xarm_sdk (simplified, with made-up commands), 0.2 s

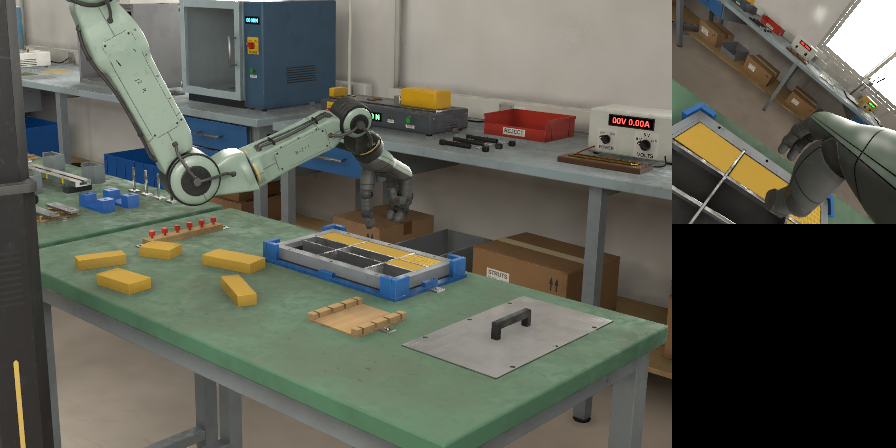R 688 -37 107, 0 0 -100, 97 23 0, 58, tips 19 17 149, 31 95 150, 8 95 150, -13 48 79. Base. Camera -469 -1691 624, 51 82 -26, 85 -53 0
arm.set_servo_cartesian([687.9, -37.0, 107.3, -179.8, 0.0, 103.0])
arm.set_gripper_position(431)
arm.move_thumb(19.1, 17.2, 148.7)
arm.move_index(30.9, 94.7, 149.9)
arm.move_middle(8.2, 94.8, 149.7)
arm.move_ring(-13.3, 48.3, 79.4)
base.move(0.0, 0.0, 0.0)

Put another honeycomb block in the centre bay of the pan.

arm.set_servo_cartesian([686.4, -37.0, 108.1, -179.9, 0.0, 103.0])
arm.set_gripper_position(433)
arm.move_thumb(19.2, 17.3, 148.8)
arm.move_index(30.8, 94.1, 149.9)
arm.move_middle(8.1, 94.3, 149.7)
arm.move_ring(-13.3, 48.3, 79.5)
base.move(-19.6, 0.0, 0.1)
